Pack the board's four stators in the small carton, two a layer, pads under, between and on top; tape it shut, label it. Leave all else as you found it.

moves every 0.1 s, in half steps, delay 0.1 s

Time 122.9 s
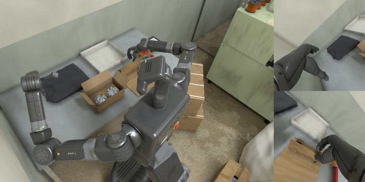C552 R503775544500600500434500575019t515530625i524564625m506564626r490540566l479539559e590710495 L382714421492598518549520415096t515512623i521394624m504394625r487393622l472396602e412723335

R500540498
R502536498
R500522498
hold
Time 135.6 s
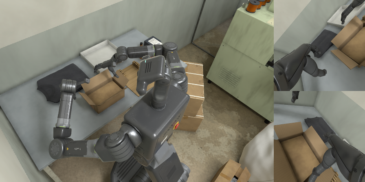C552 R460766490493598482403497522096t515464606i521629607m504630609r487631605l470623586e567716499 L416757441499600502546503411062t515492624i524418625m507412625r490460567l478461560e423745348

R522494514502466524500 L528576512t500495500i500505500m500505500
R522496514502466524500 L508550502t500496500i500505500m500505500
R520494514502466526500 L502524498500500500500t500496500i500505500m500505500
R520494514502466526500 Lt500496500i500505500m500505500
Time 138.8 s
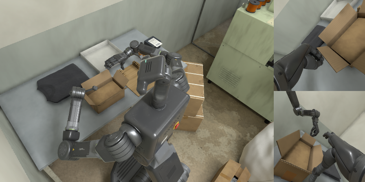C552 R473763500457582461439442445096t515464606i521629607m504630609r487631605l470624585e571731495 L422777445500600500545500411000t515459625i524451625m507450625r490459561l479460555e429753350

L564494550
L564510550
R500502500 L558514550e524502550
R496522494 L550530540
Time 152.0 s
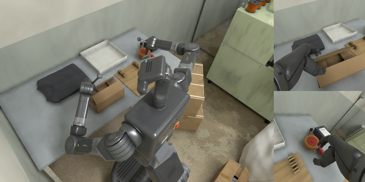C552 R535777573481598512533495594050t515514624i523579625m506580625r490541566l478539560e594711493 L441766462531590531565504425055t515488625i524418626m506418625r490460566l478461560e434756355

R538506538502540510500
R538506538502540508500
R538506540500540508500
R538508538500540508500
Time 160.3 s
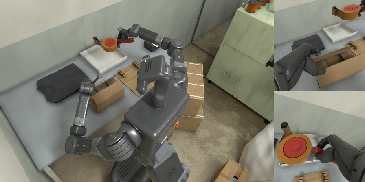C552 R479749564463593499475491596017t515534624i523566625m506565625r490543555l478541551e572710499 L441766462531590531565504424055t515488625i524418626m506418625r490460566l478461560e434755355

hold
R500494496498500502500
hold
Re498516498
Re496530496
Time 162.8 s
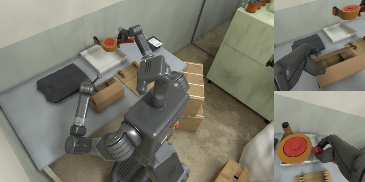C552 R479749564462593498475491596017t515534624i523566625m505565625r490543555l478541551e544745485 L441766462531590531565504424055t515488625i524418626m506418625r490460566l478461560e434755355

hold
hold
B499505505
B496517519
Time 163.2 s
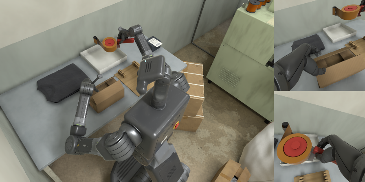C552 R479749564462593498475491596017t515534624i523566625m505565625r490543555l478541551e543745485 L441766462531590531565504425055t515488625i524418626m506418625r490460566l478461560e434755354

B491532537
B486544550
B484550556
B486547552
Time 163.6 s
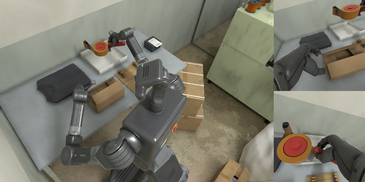C552 R452749544463593494464492593017t515534624i523566625m505565625r490543555l478541551e522746469 L426767438527590534574504432055t515488625i524418626m506418625r490460566l478461560e431756325

B490536541
B494520524
hold
hold
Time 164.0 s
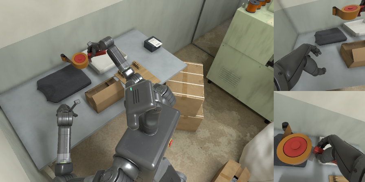C552 R429748520464593491455491589017t515534624i524566625m505565625r490543555l478541551e510745459 L414766412524589538580504440055t515488625i524418626m506418625r490460566l478461560e431755309

hold
hold
hold
hold
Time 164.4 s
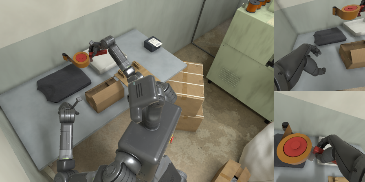C552 R431749524464593490455492589017t515534624i524566625m505565625r490543555l478541551e510745459 L415767416523590537580504440055t515488625i524418626m506418625r490460566l478461560e431755309

hold
hold
Rt503529487
hold
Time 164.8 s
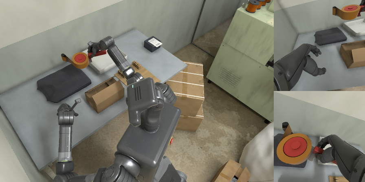C552 R431749523464593491455491589017t515534624i524566625m505565625r490543555l478541551e510745459 L415766415523590537580504440055t515488625i524418626m506418625r490460566l478461560e431755309

hold
R524494496508496504500 L514498518500502500500
R550496498520492508500 L530500548500506500500
R576498503528488510500 L547500576500510500500
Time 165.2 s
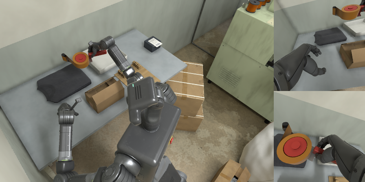C552 R433749523463593493454488588017t515534624i524566625m505565625r490543555l478541551e515749459 L416767418524590537579504439055t515488625i524418626m506418625r490460566l478461560e432755313

R586498505532486512500 L553500590500510502500
R590498505534484512500 L555498594502510500500
R590498501536484512500 L555500594502512500500
R588498501536484512500 L553500592502512500500e515464580
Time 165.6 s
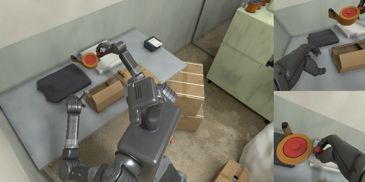C552 R450750525456589511447465577017t515534624i524566625m505565625r490543555l478542551e535759456 L426767436527590535575504434055t515488625i524418626m506418625r490460566l478461560e436753330

R588500501534484512500 L555502592500512500500e503442576
R588500503534484512500 L551504590500510500500e497428574
R588500503534484514500 L547514582502508500500e501430568
R590502503536484514500 L532536556502506502500e502450548
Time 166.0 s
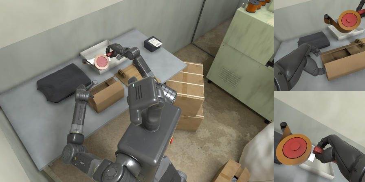C552 R467750527448581527443443560017t515534624i524565625m506565625r490543556l478542551e555764450 L437769455530590532569503428055t515488625i524418626m506418625r490460566l478461560e436741345

R592500505536484512500 L516556526e502474522
R588500503534484512500 L504568504e498486508
R588500503534484512500 L500566496e498490506
R588502505534486512500 L498556494e500492506
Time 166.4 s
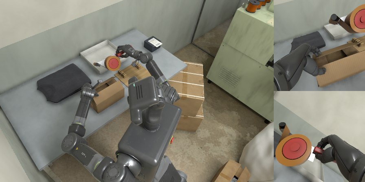C552 R484751529438568539443427537017t514533624i524565625m506565625r490543556l478542551e572764443 L440779461529590533567505426056t516488625i524418626m506417625r490460566l478461560e435736347

R590502507536484512500 L498546494e506500506
R586504507534484512500 L496532496t498500500
R586504509536482514500
R584504507536482514500 Lt497502500
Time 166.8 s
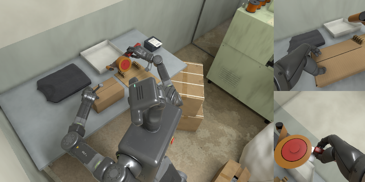C552 R502751532429552548446417512017t513534624i524565625m506566625r490543556l478542551e570768438 L440785461529590533567505426052t517487625i524418626m507421624r490460566l478461560e436736348

R582504507536482512500t507529487i498490497m500492497 Lt496502500m499496502
R572512501536484508500
R558526496536484502500 L498514494t496503499m499495502
R518554480532488492500 Lm499494502
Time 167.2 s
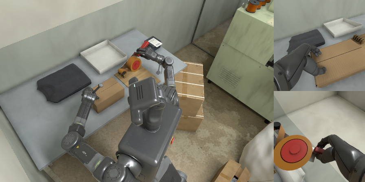C552 R518753534421534551452414484016t512535624i523565625m506567626r490543556l478542551e568767441 L440785461529590533567505426052t517487624i524418626m507421625r490460566l478461560e436736348

R480574466526494482500t509528488m499488496 Lt495503500m499494502
R460576462520496478500 Lt495504500m499493502
R464556470514498482500
R480530484508498490500t510527488i498488496m499487495 Lt495505500m499492502
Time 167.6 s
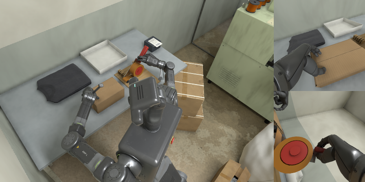C552 R516767528423534554444424467016t512536623i524566625m507569626r490543555l478541551e565770437 L440785461529590533567505426052t516486624i524418626m506420625r490460566l478461560e436736348

R490512492
Lt494505500
Lm500492501
Lt494506500
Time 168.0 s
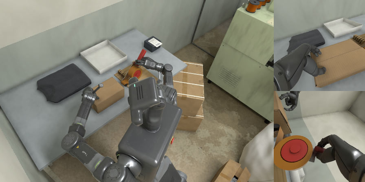C552 R515770527423534554442426465016t513536623i523566625m507568626r490543555l478541551e565771436 L440785461529590533568505426053t516487624i524418626m506419625r490460566l478461560e436736348

Lm500493501
Rt510526488
R496494498 Lt494506500
Lm500495501
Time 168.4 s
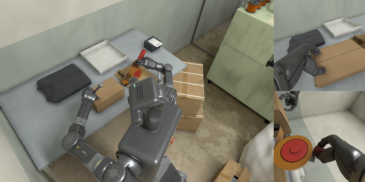C552 R515770527423534554442426465016t514536623i523566625m507568626r490543555l478541551e565771436 L440785461529590533568505426055t515488624i524418626m506417625r490460566l478461560e436736348

Lm500496501
hold
hold
R494498494502500504500 Lm499497501
R492500490506498510500 Lt498498500i500501499m499501500
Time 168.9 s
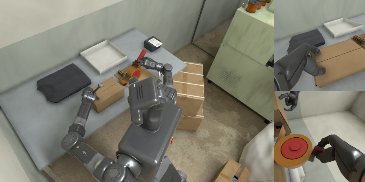C552 R514770527423534554442426465016t516536623i523567625m507568626r490543555l478541551e565771436 L440785461529590533568505426056t515489624i524418626m507417625r490460566l478461560e436736348

R488502488506498512500 Lt500492499i499504499m499504499r500500498l501500498
R488502488506496514500 Lt501486499i499506500m500507499r500500497
R488500488506496514500 Lt501487499r500500497l501500497
R490500488508496514500 Lt499494500i500501500m499506500r500500497
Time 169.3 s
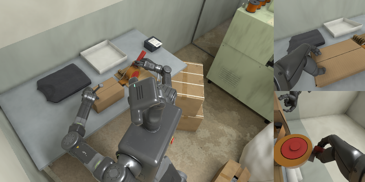C552 R512770525420525554449423461016t516536623i523567625m506568626r490543555l478541551e561772435 L440785461529590533567505426047t517482624i523423625m507417625r490460564l479461558e436736348

R488500488506498514500 Lt499501500i500498500m499504500r500500497l501500497
R490500488504498516500 Lt498504500m499503500r500500497
R492500490494498520500 Lt498505500i501497500m499502500r500499498l500499498
R496500494484498524500
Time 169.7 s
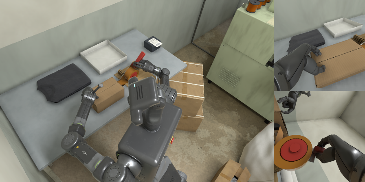C552 R511771523417515554458420457016t515536623i523566625m507568626r490543555l478541551e557773435 L440785461529590533567505426045t517480624i523422625m507418624r490460560l480461555e436736348

R496502496476498526500m499486494e486506496 Lt498506501m499501501r500499501l500499501
R496502496474500528500 Li500499500r500500502l500500502
R496500496474500530500 Lt498506501r500500503
R496500496476500530500t514526488i499490497m498483493 Ll500501502
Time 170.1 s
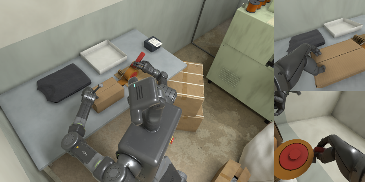C552 R510771523415508551473409470016t510536623i523564625m508570626r490543555l478541551e553775433 L440785461529590533567506426046t517481624i524420625m507418625r490459561l479460556e436736348

R496500496480500524500 L500512494498500498500t498506500i500499500r500500502
R496498496484500518500t518527488
R496498496490500512500 Ll500500501
Rt521527488i498493498m497482492 Lr500500501
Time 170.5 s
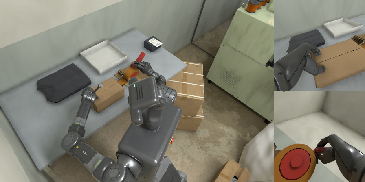C552 R510772522414502551486403481016t507536623i524562624m508570627r490543555l478541551e550776432 L440785461529590533567505426048t517482624i524419625m507419625r490459564l479461557e436736348

Lm499500500
hold
hold
R488484488506500494500 Lm499500501
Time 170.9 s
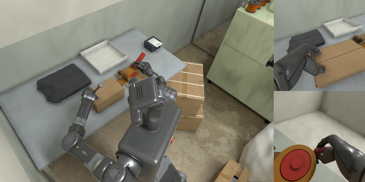C552 R510772522414502551487403482016t507536623i523563625m508571627r490543555l478541551e550776432 L440785461530590533567505426049t517482624i524419625m507418624r490459564l478461558e436736348

R480474480514500484500m497481491
R472464474520498476500
R468460470524498474500 Ll500500501
R464458466526498472500
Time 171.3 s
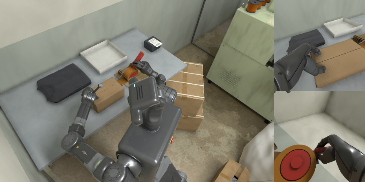C552 R507767519414507551475408471016t507536623i523563625m507571627r490543555l478541551e552777429 L440785461529590533567505426049t517482624i524419625m507418625r490459564l478461558e436736348

R464458466528500472500
R464456466528500470500
R466458466528498472500e526498492
R466456466526498472500
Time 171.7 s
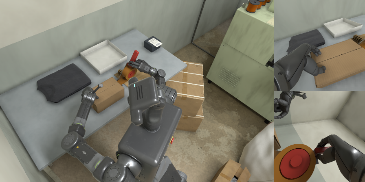C552 R500760513417515554457422454016t508535623i523563625m507570627r490543555l478541551e556778426 L440785461530590533567505426049t517482624i524419625m507418625r490459564l478461559e436736348

R466458468526498472500
R464460468526500472500
R462464464528500472500
R458468460526500472500
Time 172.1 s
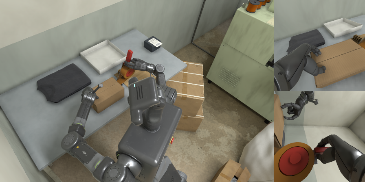C552 R494753507421521557442444441017t511535623i523564625m506570626r490543555l478541551e561777426 L440785461529590533567505426049t517482624i524419625m507418625r490459564l478461559e436736348

R456472460526498472500
R454474460526498470500
R454476458526500470500
R452476458526500470500t516527488i498490497
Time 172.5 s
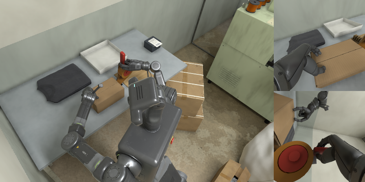C552 R486748500426527562433470432018t513535623i523564625m506570626r490543555l478541551e565775428 L440785461529590533567505426049t517482624i524419625m507418625r490459564l478461559e436736348

R452482456524498472500
R452484458524498472500
R452490456524500472500
R456490460520500478500
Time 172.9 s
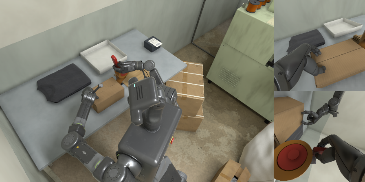C552 R477746492432530567430499429018t515534624i522565625m506570626r490543555l478541551e568771433 L440785461529590533567505426049t517483624i524419625m507418625r490459564l478461559e436736348

R462492466514500484500
R468492472510498488500
R472494476508498492500
R474494476504500494500
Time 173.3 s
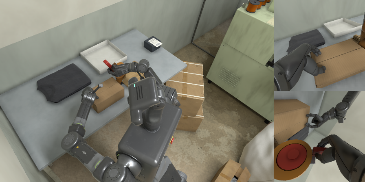C552 R470745486436531570431516430018t515534624i522565625m506570626r490543555l478541551e567769438 L440785461529590533567505426049t517483624i524419625m507418625r490459564l478461559e436736348

R472498476502500496500
R470500474e478508500
R470502474500500500500e476512494
R464502468e472512494
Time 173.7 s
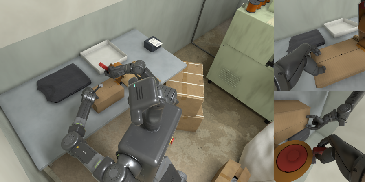C552 R465745482437531572431522431019t514534624i522564625m506570626r490543555l478541551e563770439 L440785461529590533567505426049t517483624i524419625m507418625r490459564l478461559e436736348

R458498464e468512494 L498508490t498505501
R454500460i499492497e462514492 L494490472t498506501i500499500m499499501r500500501
R454502460e462514490 L492472448498498498500t498507500i500496500m499498500
R454504460498500500500e460512490 L507464422500492500500t499506500i500495500m499497500r500500501l501500501e449496434
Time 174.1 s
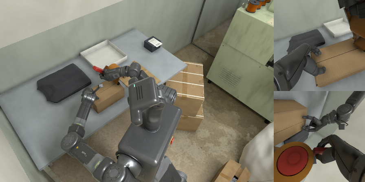C552 R457745475438530572431522431019t513534624i522564625m506571626r490543555l478541551e556772439 L439784458529590533567505426055t515487625i524418625m507417625r490459565l478461559e432736344

R456504458e460512488 L531472404502488500500e455508422
R458502460e460512486 L551490394504484500500m500498500e471530422
R458502460e458512484 L561500394504482500500e487546424
R456504462e456512482 L565504393504480500500e499550432
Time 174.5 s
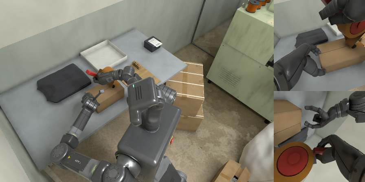C552 R448745468438530572431524431019t513534624i522564625m506571626r490543555l478541551e547773438 L446780440526589537574506433063t515492624i524414625m506414625r490459566l479461560e426741328

R456504460498498502500e458512480 L563508398504480500500e508550438
R456504460e458510480 L561522398504480498500e514554438
R456502460e456508478 L557536400504480496500e522556436
R456504460498500500500 L545558410504482492500e529558434
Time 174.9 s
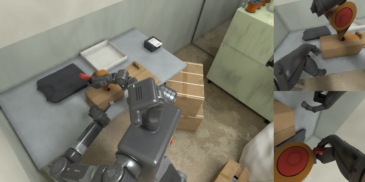C552 R440745460437530572432524431019t513534624i522564625m506571626r490543555l478541551e538775435 L458783421521588543582508444064t515492625i524414625m506414625r490459566l479461560e429751316

R456504460 L535576422502484488500e533556430
R454504460 L522598438500486484500e535550432
R456504462 L512606452500488482500e534542440
R458504464 L506612460502490482500e532534446
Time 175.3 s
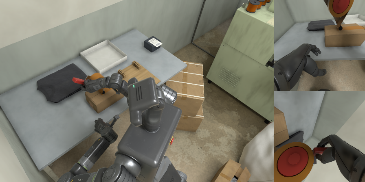C552 R431745452438530572432525431019t513534624i522564625m506571626r490543555l478541551e529776430 L464799407523585547588502453064t515492625i524414625m506414625r490459566l479461560e436761303

R462504468 L504606466502490482500e530530454
R476502480498500502500 L502568478e522518472
L500526490
R500502500
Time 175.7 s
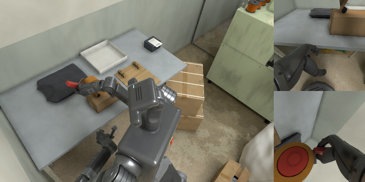C552 R425746447438530572432525431019t512534624i522564625m506571626r490543555l478541551e524776428 L465816401529582549590494458064t515492625i524414625m506414625r490459566l479461560e440765296

L500498502
hold
R494504496 L500512498500498496500
R484504488e492498498 L500536490500496494500
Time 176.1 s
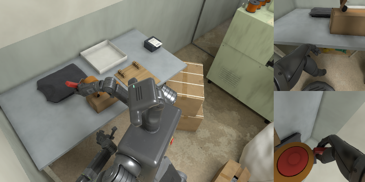C552 R425746447438530572432525431019t512534624i522564625m506571626r490543555l478541551e524776427 L465817401529582549590494458064t515492625i524414625m506414625r490459566l479461560e440765296

R476502480e490494510 L500564480500494490500
R474502478e488492512 L502584474500494486500
R476502478 L502594470500492484500
R476502480e484496496 L502600470500492484500e536522482
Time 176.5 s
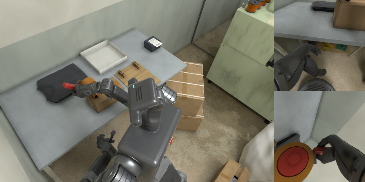C552 R421746443438530572432525431019t512534624i522564625m506571626r490543555l478541551e520774429 L466830397533580550591486461064t515492625i524414625m506414625r490459566l479461560e445769292

R478504482500500498500e486488514 L502602470502492484500e538522486
R484506488508500490500e482480526 L502600470502492484500e538522492
R488508492514500482500 L502600470500490484500e542524496
R490508492518498476500 L502598472500490484500e546524504
